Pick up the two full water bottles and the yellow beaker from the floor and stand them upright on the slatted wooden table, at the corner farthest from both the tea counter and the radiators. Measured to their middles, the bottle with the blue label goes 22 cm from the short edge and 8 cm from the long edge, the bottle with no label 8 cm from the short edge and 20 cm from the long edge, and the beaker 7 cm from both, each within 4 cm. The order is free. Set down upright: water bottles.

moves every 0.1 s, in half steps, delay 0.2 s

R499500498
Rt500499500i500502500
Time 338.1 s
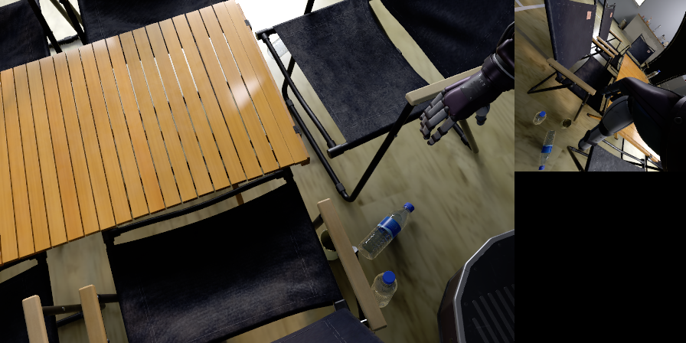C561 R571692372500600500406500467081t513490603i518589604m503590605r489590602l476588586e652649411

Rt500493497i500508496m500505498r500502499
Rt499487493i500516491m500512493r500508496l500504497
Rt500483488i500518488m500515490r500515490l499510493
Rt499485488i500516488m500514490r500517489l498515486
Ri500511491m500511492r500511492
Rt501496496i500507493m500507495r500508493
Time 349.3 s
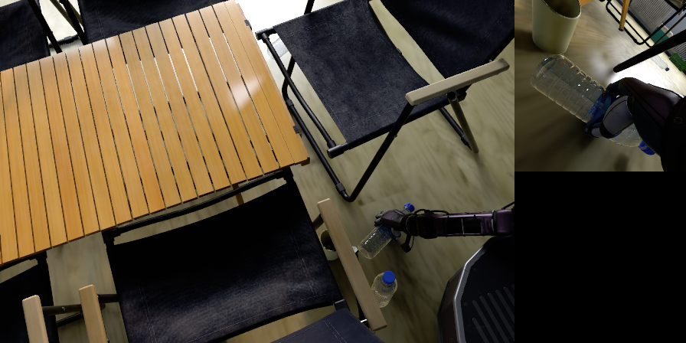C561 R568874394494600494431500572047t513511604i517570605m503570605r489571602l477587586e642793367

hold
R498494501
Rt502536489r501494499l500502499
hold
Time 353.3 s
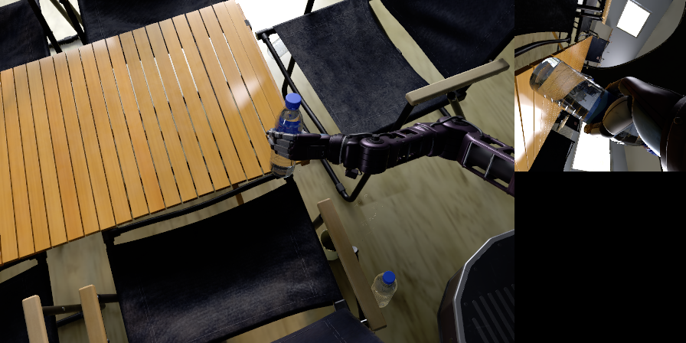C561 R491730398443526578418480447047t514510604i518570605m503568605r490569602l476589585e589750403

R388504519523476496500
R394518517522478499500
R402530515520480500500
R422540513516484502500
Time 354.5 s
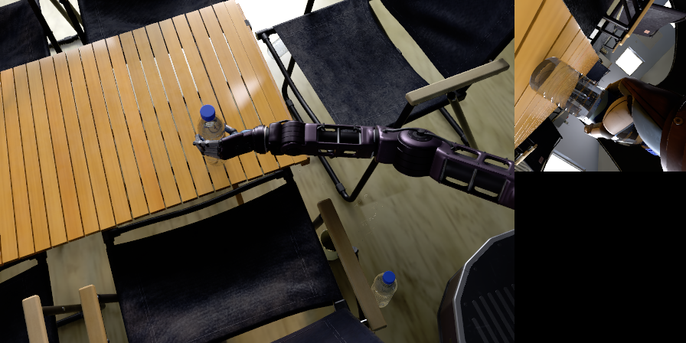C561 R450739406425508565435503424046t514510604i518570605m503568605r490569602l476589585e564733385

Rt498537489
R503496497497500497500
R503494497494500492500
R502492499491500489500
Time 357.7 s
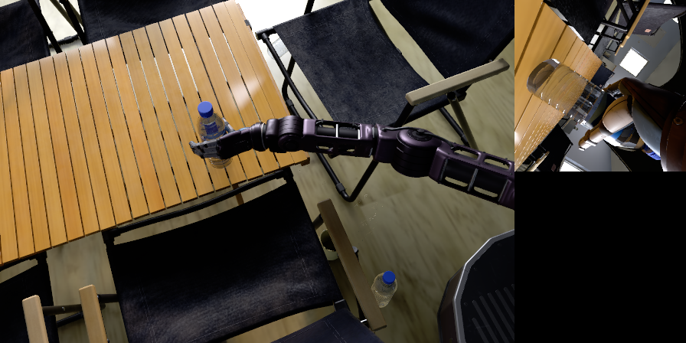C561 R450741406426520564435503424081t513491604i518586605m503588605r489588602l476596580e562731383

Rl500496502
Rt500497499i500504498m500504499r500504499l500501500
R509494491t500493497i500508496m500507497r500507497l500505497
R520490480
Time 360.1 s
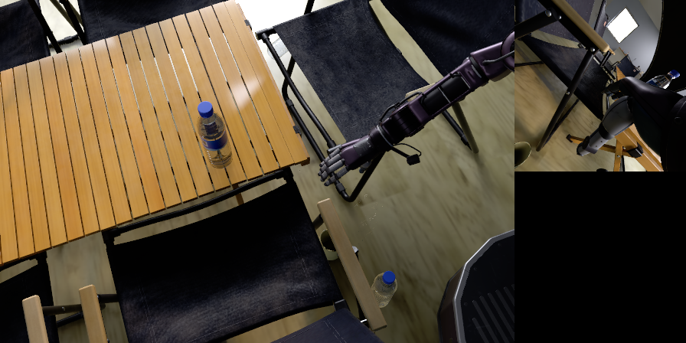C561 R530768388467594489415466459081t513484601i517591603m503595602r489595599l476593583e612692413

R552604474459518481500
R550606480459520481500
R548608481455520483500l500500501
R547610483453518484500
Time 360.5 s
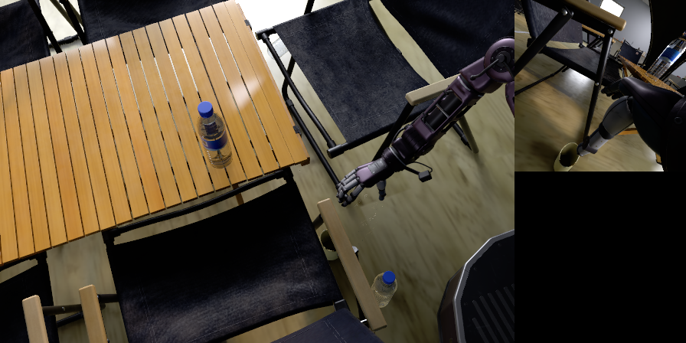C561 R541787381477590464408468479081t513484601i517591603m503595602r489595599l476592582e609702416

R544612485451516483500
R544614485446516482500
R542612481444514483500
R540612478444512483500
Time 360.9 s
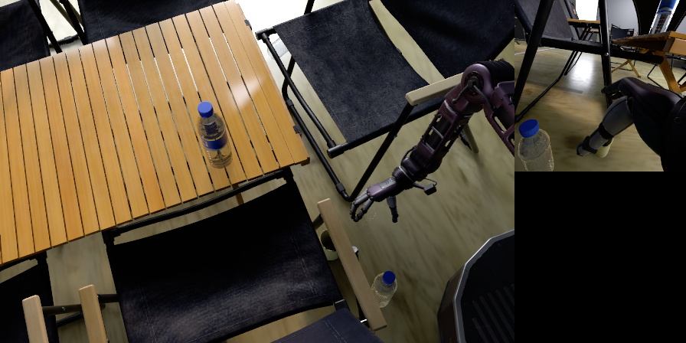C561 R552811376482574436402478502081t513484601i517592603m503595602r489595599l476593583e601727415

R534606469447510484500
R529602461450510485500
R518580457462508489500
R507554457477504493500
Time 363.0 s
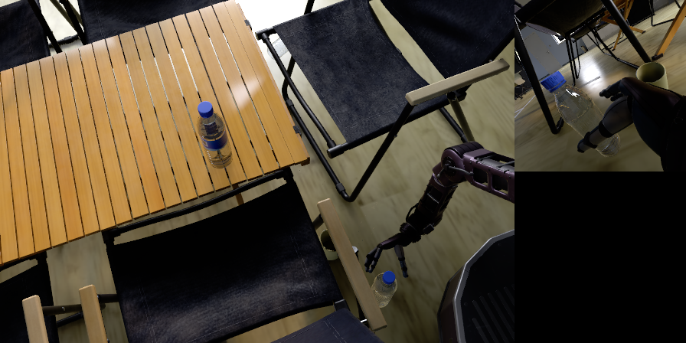C561 R560846352483534408402500519081t513489603i517583606m503590605r490590602l476586587e601770396

R495510469t500501500i501503499m500498500
R496506482i501505499
Ri501509497
R499500498i500508498
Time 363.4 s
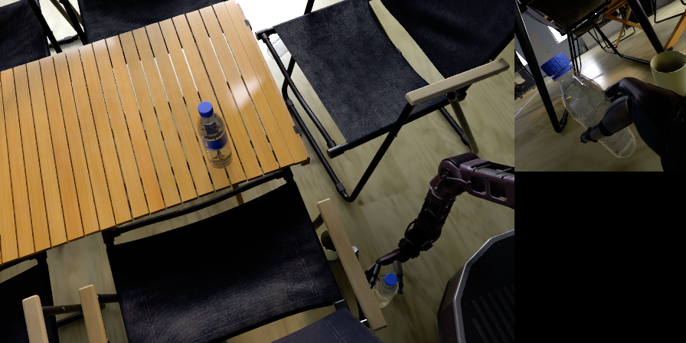C561 R558850343482534408402500519070t513500606i517578607m503586605r490586602l476585587e599774391

Rt500505500i500505498m500495500r500496500
Rt500506500i500503499
Rt500506500r500496500
Rt500505500m500495500r500496500
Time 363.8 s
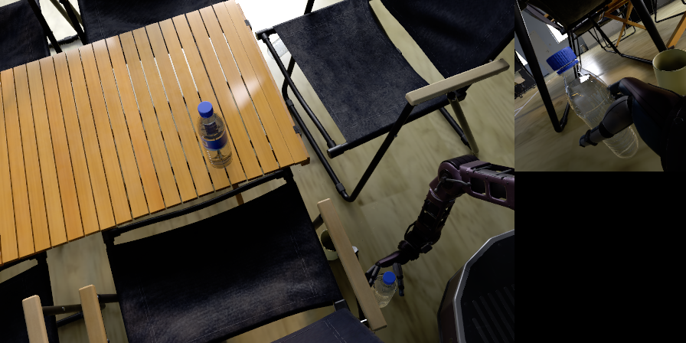C561 R558850342483534408402500519079t513494604i518586605m503585605r490585602l476585587e599774391

Rt500506500m500495500r500496500
Rt500506500m500495500r500496500
Rt500506500m500495500r500496500l500503498
Rt500506500m500500499r500496500
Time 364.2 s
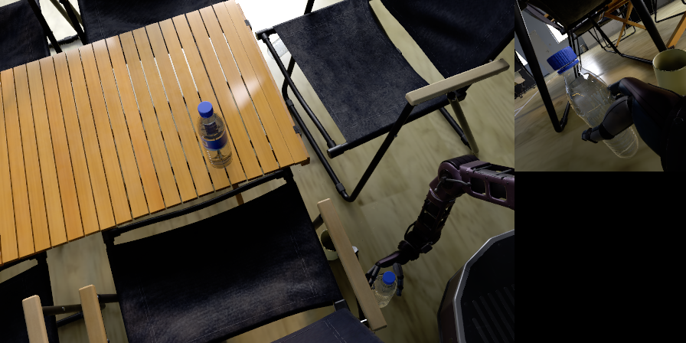C561 R558850342483534408402500519068t513502604i518586605m503578605r490580602l476585587e599774391

Rt500506500m500501500r500496500
Rt500507500i500498501m500498500r500499500l500503498
Rt501521498i500489503m500492500r500498500
Rt502534492i499481503m500488499r500495500l500501500
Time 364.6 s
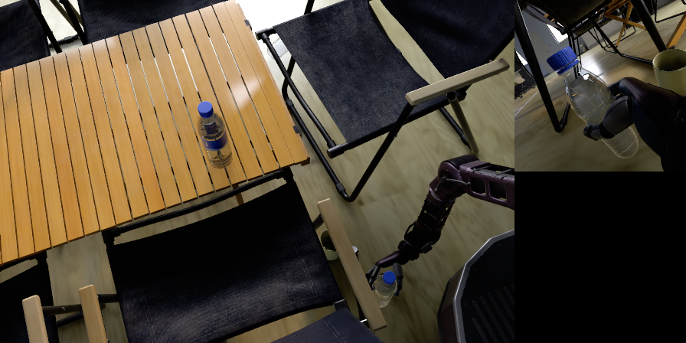C561 R558850342483534408402500519062t513508604i518586605m503577605r490577602l476588586e599774391

Rt503538489i499480503m500488499r500493500
Rt503538488m500488499r500493500
Rt503539487i500485501m500489498r500493500l501498501
Rl501498501
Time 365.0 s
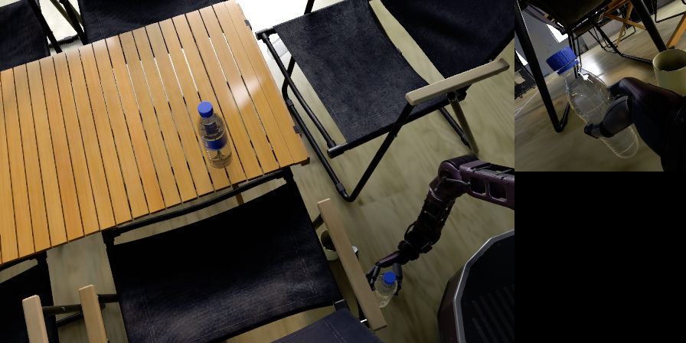C561 R558850342483534408402500519054t513510605i517580607m503574605r489576602l476590585e599774391

hold
hold
hold
hold
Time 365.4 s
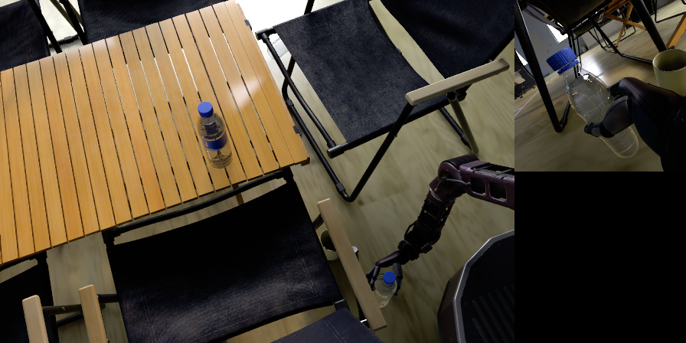C561 R558850342482534408402500519053t513511605i517579607m503573605r489575602l477588586e599774391

R502500499
hold
hold
R499478503502500499500
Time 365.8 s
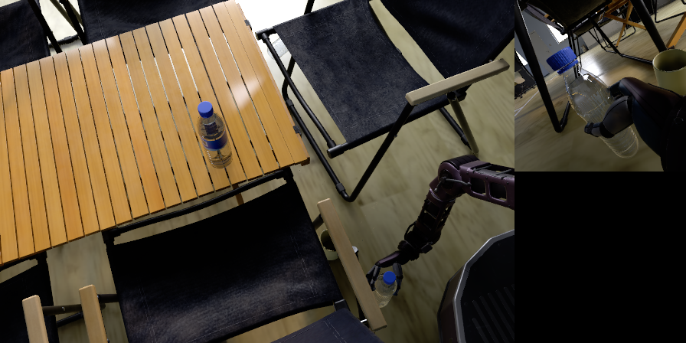C561 R558850342482534408402500519053t513511605i517579607m503573605r489575602l477587586e599774391

R497454508504502498500t502538488i500486501r501493500l500501500
R487422521504506498500
R483402532505508496500
R477388541506508495500i500488501m501490499l500498501
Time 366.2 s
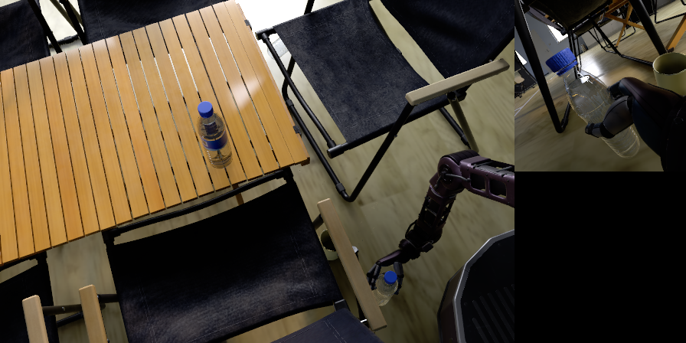C561 R558847343482535408402501519053t512510605i517579607m503573605r489575602l477588586e599770395

R474386545507508492500
R471390548507510492500t505538488l500498501
R470390551507512492500l500497502
R469392553509512491500
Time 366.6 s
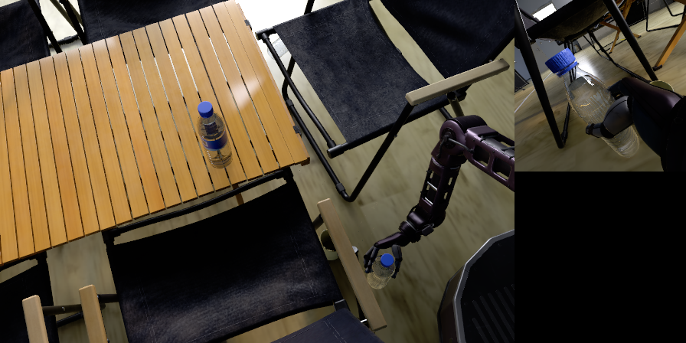C561 R554827350479540411403504525053t511510605i517579607m503573605r489575602l477585587e598751408

R469392553509512491500m500490499l499497501
R470394555507512492500
R468394556507512492500t505538488l499500500
R468396556507512492500l500496502e535402504
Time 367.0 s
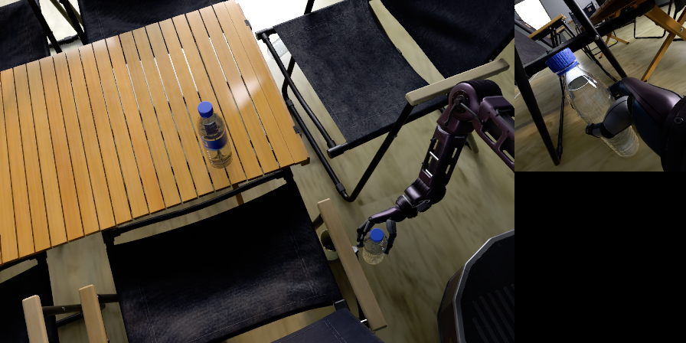C561 R548806360474547416406508533053t512510605i517579607m503573605r490575602l477582589e600728415

R468396556507514492500
R466396557507514492500
R465396559507514492500
R466398557506514495500t505538488r500494500l500498501
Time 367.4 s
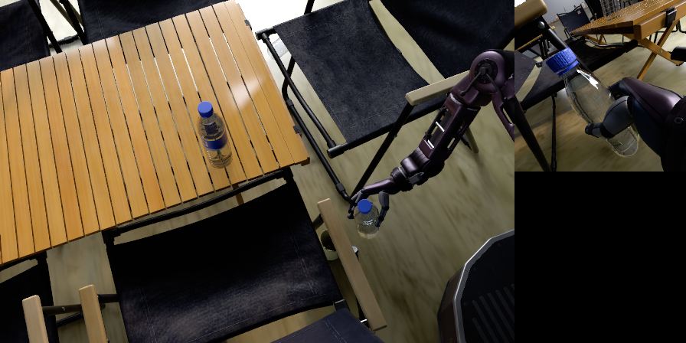C561 R541786372470553421410511542053t512510605i517579607m503573605r490575602l476578591e606707416

R465398559506514495500
R463402558505514496500
R461402564505518498500e528458485
R459406564509520500500
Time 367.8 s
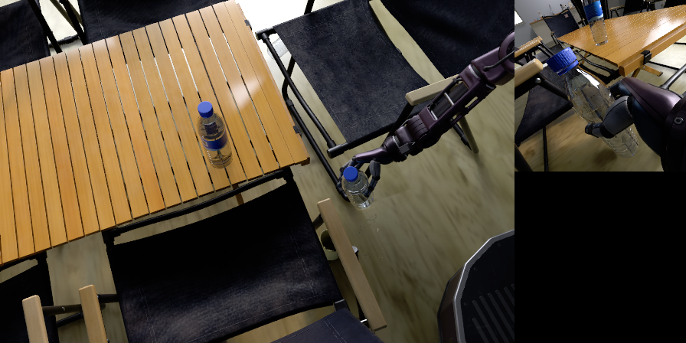C561 R534767383465558426415513551053t512510605i517579607m503573605r489575602l476575592e615692414

R456408563512522503500
R452410565512522508500
R449414567514526511500e504496500
R445422568516528512500i500489501e525558537
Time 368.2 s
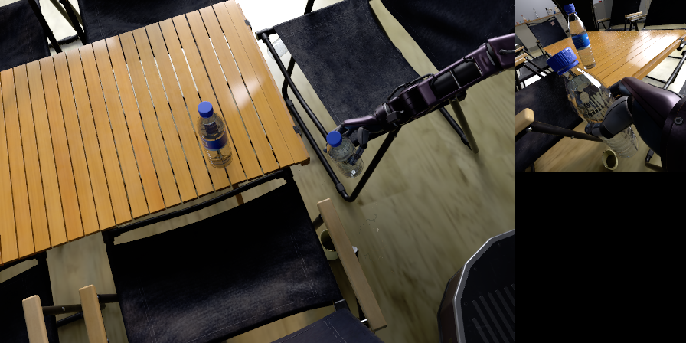C561 R524747398455562436423509564053t513510605i517579607m503573605r489575602l476575592e617679407

R442430570515532515500e521590552
R436438572514534518500
R433446570513536518500
R429460567506538519500
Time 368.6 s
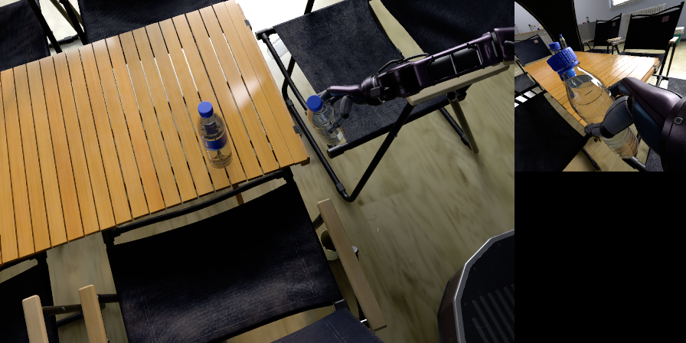C561 R514734411441564451435498576053t513510605i517579607m503573605r489574602l476575592e620687412

R426472564502538519500
R423484558496538520500
R422492555492538521500
R424502551489536520500
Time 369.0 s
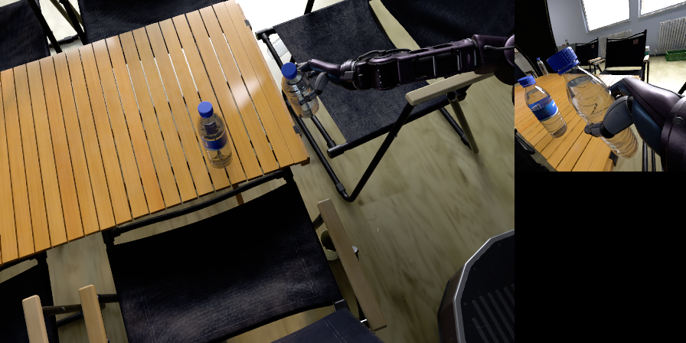C561 R499725425423557471456487589053t513510605i517579607m503573605r489574602l476575592e611702416

R426514551487536519500
R429528547484534518500
R432540539481532517500t503538488i501490501
R443546525486526513500
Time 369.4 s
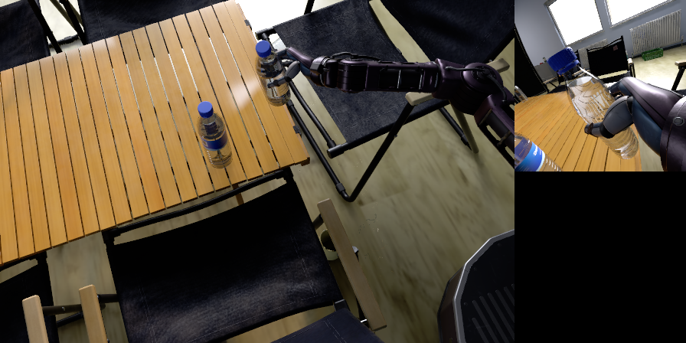C561 R484725437411545488481490598053t513510605i517579607m503573605r489574602l476575592e593722412

R457548513490518511500
R476540504496510506500
R488530499497504503500
R496512495
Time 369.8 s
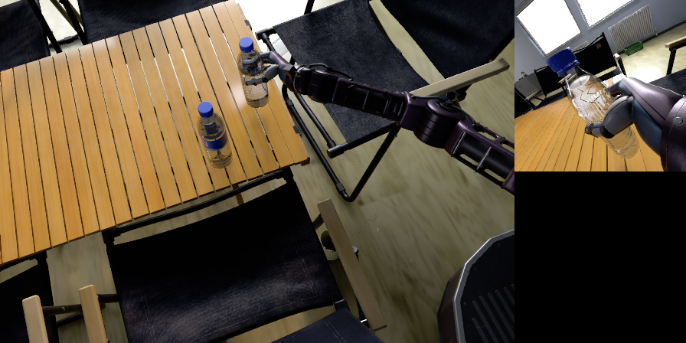C561 R473734445407536500500499600053t512510605i517579607m503573605r489575602l476575592e577732400

R499504494
hold
hold
hold
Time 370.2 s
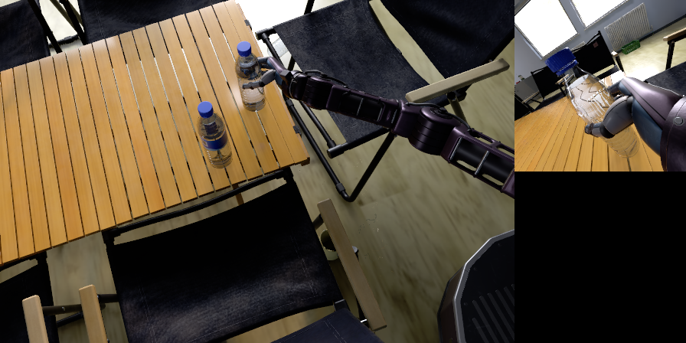C561 R472737445406534501502500600053t513510605i518579607m503573605r489575602l476575592e575734398

R502498499500500500500
hold
hold
hold
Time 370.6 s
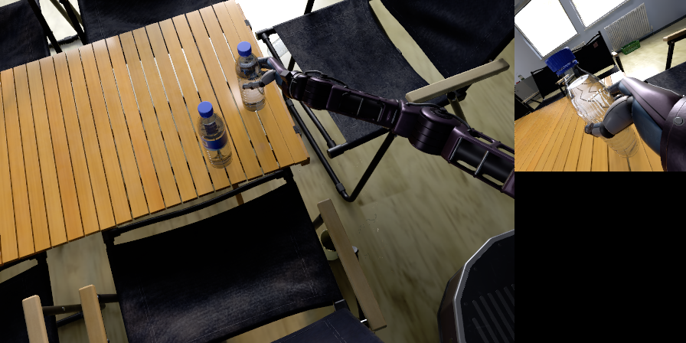C561 R472737446406534502502500600053t513510605i518579607m503573606r489575602l476575592e575734398

R502496499
hold
Ri500491501
hold
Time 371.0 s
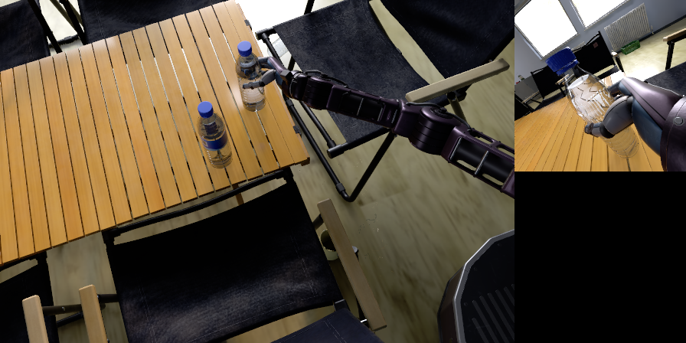C561 R472737446406534502502500600053t513510605i518579607m503573606r489575602l476575592e575734398

hold
hold
hold
hold
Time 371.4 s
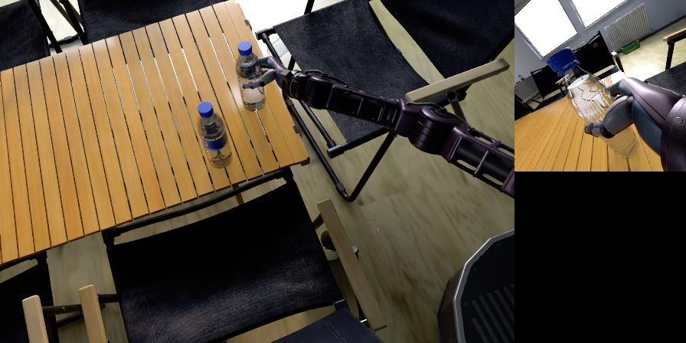C561 R472737446406534501502500600053t513510605i517579607m503573606r489575602l476575592e575734398

hold
R502498499t502524495i500495501m500494499r500496500
Rt500504500i500499500m500499500r500499500
Rt500498500i500502500m500502500r500502500l500502499
Rt500497500i500504499m500503500r500504500l500504499
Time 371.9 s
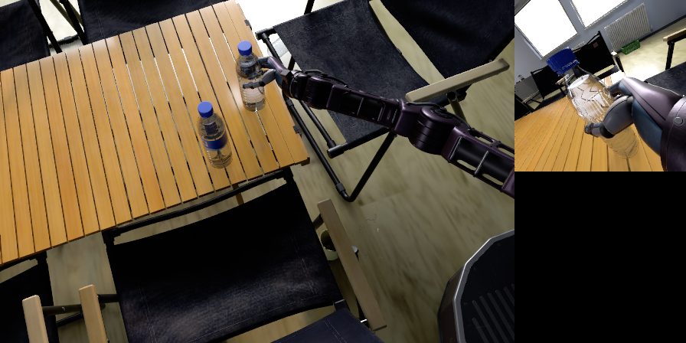C561 R472737446406534501502500600054t513510605i517580607m503573605r489575602l476575592e575734398

Rt500492499i500512496m500508500r500508500l500507497
Rt501479497i500521489m500516499r500513499l500509496
Rt500482498i501523486m500511500r500508500
Rt500490499i501515491r500505500l500506497
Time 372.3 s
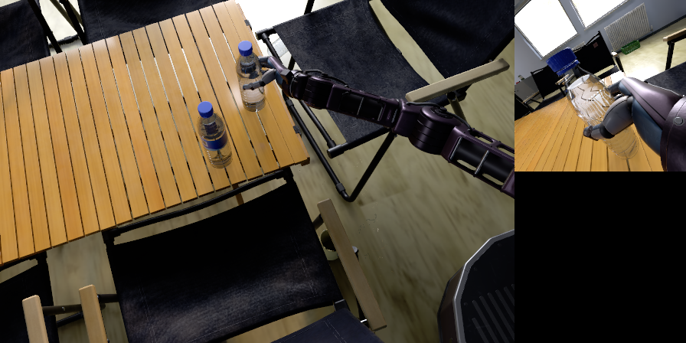C561 R472737446406534501502500600062t513506605i517584606m503577606r489579602l477577591e575734398

Ri500501499l499506497
Rt500503501i500492506
Ri500489507
Ri500489507
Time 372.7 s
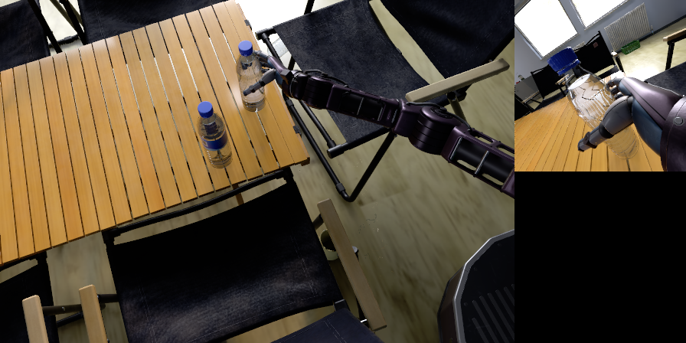C561 R472737446406534501502500600081t513489603i518604595m503588605r489588602l477582589e575734398

Ri500490505
hold
hold
hold
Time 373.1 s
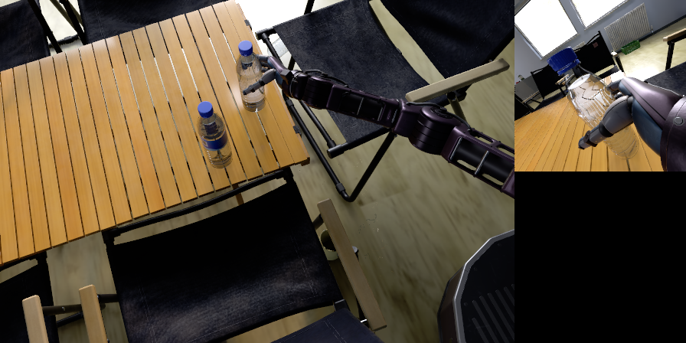C561 R472737446406534501502500600081t513491604i518591603m503588606r489588602l476585587e575734398

hold
hold
R503496497
hold
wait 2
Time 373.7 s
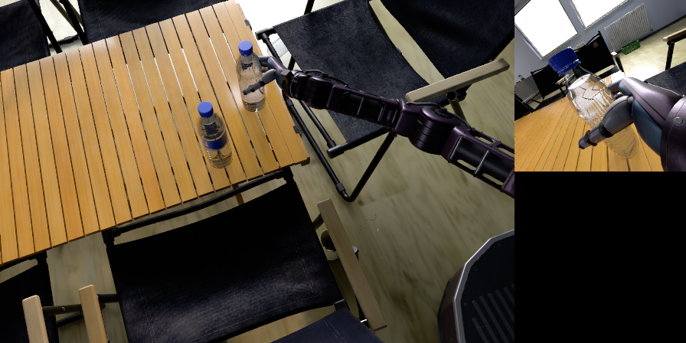C561 R472737446406534501502500600081t513491604i518587605m503588606r489588602l476585587e575734398

R511494495t500495498i500507496m500508496r500508496l500506496
R525490493t500489494i500511494m500511494r501510495l500510493
R546478495r500510495
R564470496t500493496
R583470480505494491500r500502499
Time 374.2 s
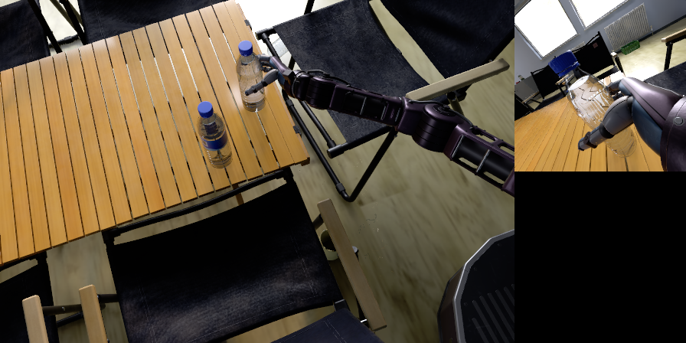C561 R474736445406534502502500600081t513487602i518592602m503594603r489594600l477589585e578734401

R590480455509486481500t501499500l500502498e611350562
R588498432514480467500e591328532
R589518425514478459500t499500500
R586528422515476456500t499500500l499503498
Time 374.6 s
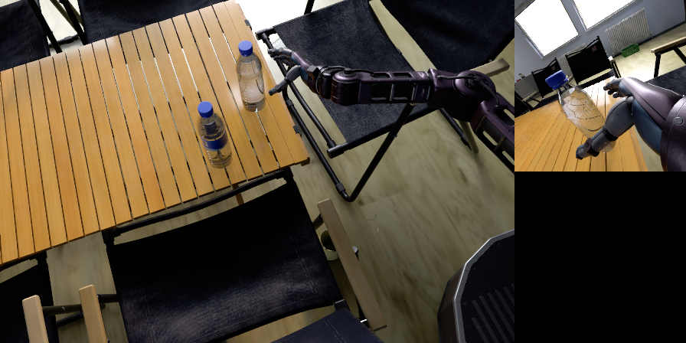C561 R488732441408539500498497600081t513481599i518598599m503599600r489599597l477594581e596719414

R580530420515476456500
R574532416515474456500e534418478
R572534415514474454500l500501499
R569536414513474455500
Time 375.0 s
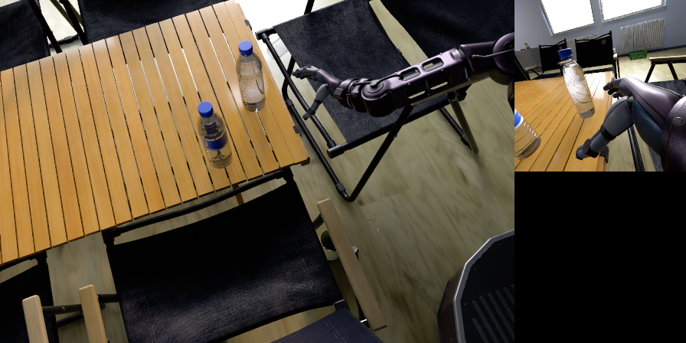C561 R505737426422562493482489598081t513481599i518598599m503599600r490599597l477595580e608695414

R566538413513476457500
R562546413512476458500e491454471
R556554416509478457500
R547568424505480456500
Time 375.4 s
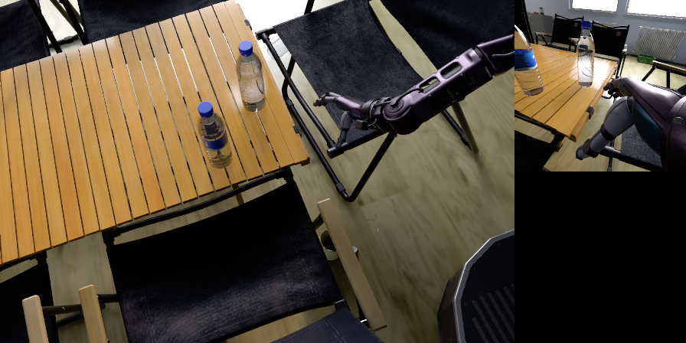C561 R520745409445583489462487592081t513481599i518598599m503599600r490599597l477595581e612682409

R540582434503484457500
R533598446503486462500e439528497
R529604456502490466500e437546502
R525610467501494473500e441570511
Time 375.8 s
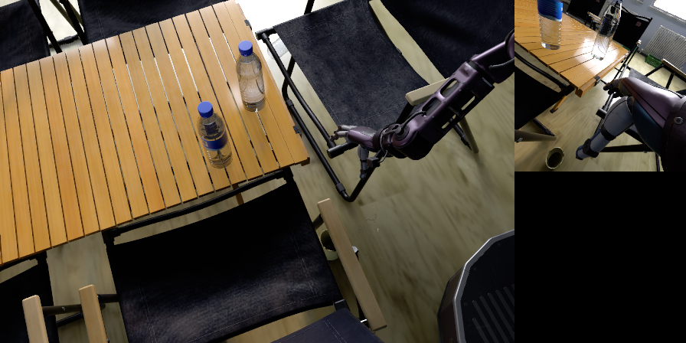C561 R531758395472595488448496585081t513481599i518598599m503599600r490599597l477595581e605679405

R522614475498498481500e453590521
R517614484e469608529
R516616486496504500500e486628533
R513618490493508510500
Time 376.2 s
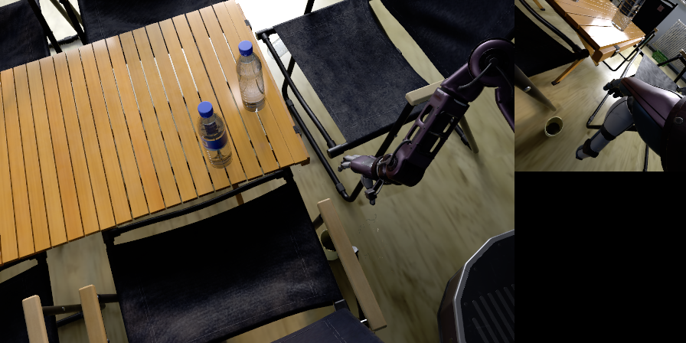C561 R537783387493599488444506583081t513481599i518598599m503599600r490599597l477595581e592697408

R514618496491514519500
R512618501490516526500
R509618500491518533500
R504620500492520536500
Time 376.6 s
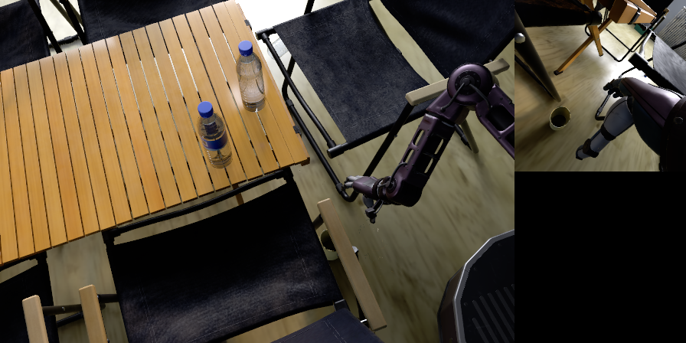C561 R539803386487598485448507585081t513481599i518598599m503599600r490599597l477595581e596721413

R502620499491520539500
R497614497490518537500
R491608495491516533500e544612437
R486584493494512525500e522584442
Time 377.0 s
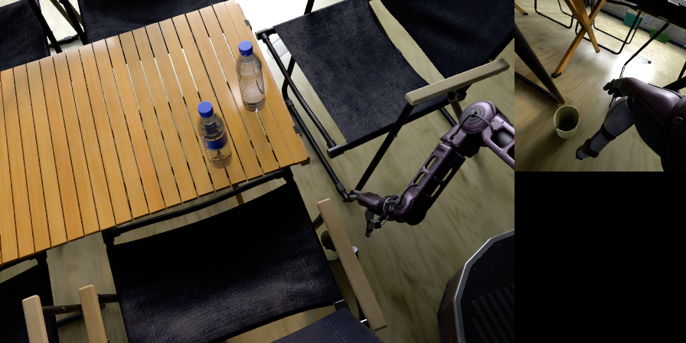C561 R540826387463591482459502591081t513481599i518598599m503599600r490599597l477595581e611754411

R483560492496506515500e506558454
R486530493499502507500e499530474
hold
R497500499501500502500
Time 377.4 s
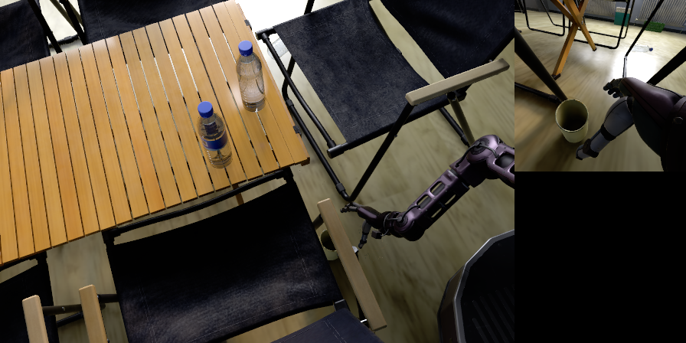C561 R538844386447583481467500594081t513481599i518598599m503599600r490599597l477595581e617772400

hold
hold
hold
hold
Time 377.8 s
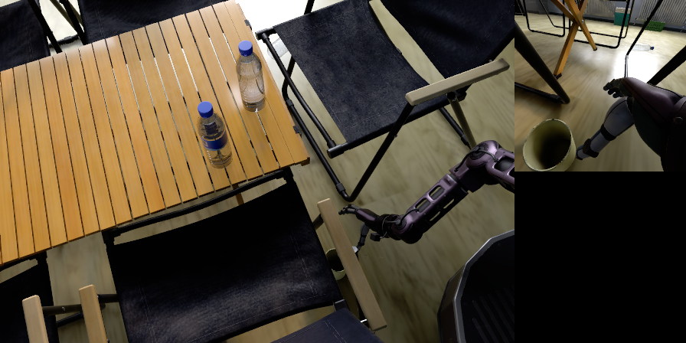C561 R537846385446582481467500594081t513481599i518598599m503599600r490599597l477595581e617773398

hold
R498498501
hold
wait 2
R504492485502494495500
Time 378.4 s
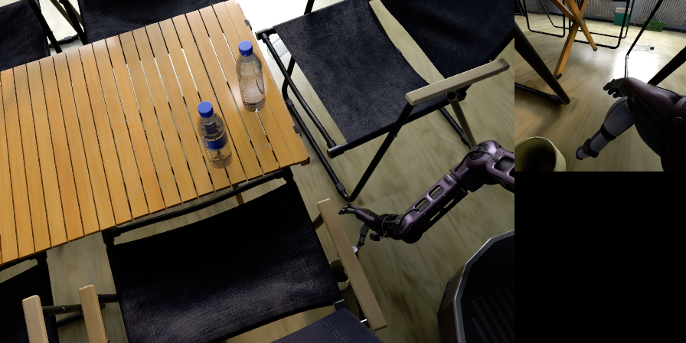C561 R536845386446582481467500594081t513481599i518598599m503599600r490599597l477595581e617773398

R509482467503486492500
R518474448503476492500
R521474438501470497500
R515488430497470503500e504496505
R505504432494476507500e503514488
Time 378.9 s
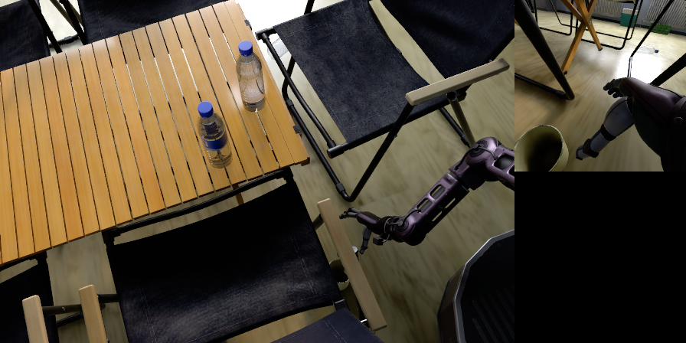C561 R538843380451584478459500591081t513481599i518598599m503599600r490599597l477595581e617771400

R495518450496486506500e498524477
R489524470
R490518487499498503500
hold
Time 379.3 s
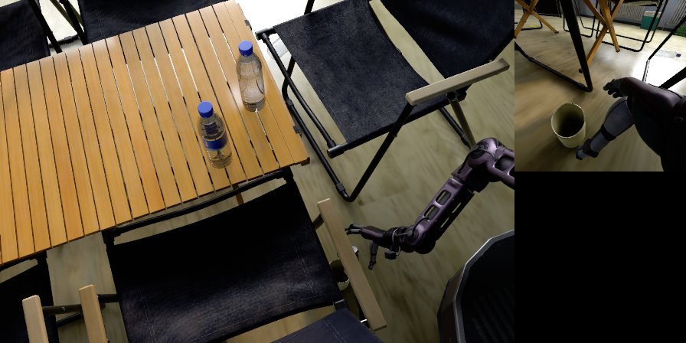C561 R540842367453582469445500583081t513481599i518598599m503599600r490599597l477595581e618773399

R500500500
hold
hold
R490520491
R477540484t500504502i500495503m500495503r500495503l499494505
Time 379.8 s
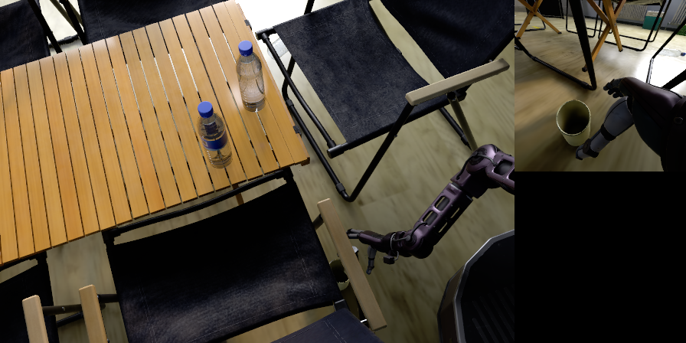C561 R539845366452582468444500583081t513481599i518598599m503599600r490599597l477595581e618775397

R464560474t500505502
R461566471t500505502i500495503r500495503
R464560474i500495503m500496503r500495503l500499501
R474548481502500499500t500501501m500496502
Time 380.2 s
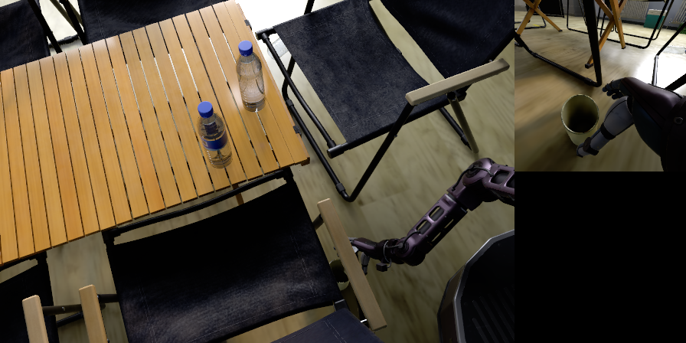C561 R534853362452582468444500583081t513484600i518594601m503595602r490595600l476589585e615780390

R481534487t500501501m500496502e476516465
R484526489t500502502i500498501
R490514493t500503501i500497501r500497500l500498501
Rt500509502i500494502m500497501r500500499l501500500
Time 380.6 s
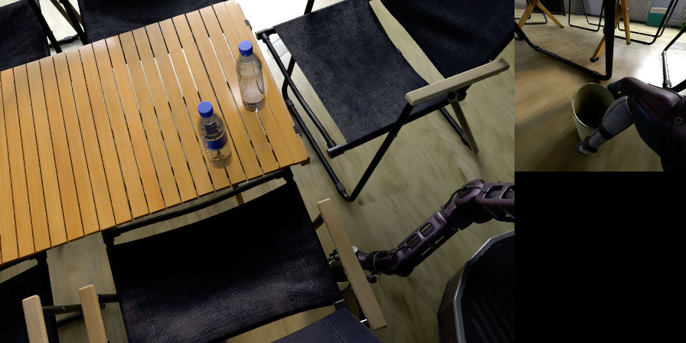C561 R529863358452582468444500583081t513486601i518591604m503591604r490591602l476588585e610786379

Rt500501500i501500500m500500501r500501500l500501500
Rt500502501i500497501m500496500r500494500l500498501
Rt500495499i500499500m500495500
Rm500496500r500494500l500496502
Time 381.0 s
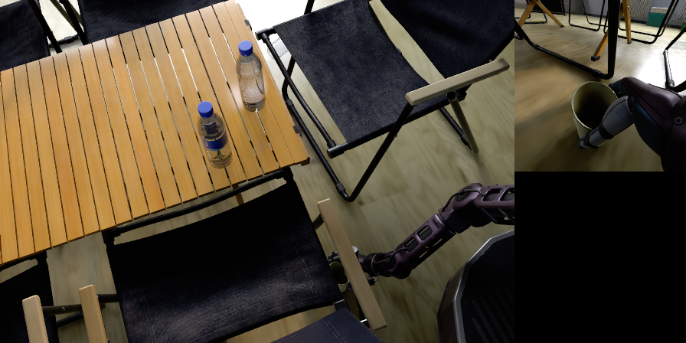C561 R528864358452582468444500583081t513491603i518587605m503589605r490591602l477588586e609787377

Rm500495500r500495500l500495502
Rm500495500r500494500l500495502
Rm500495500l500495502
Rm500495500r500495500l499495501
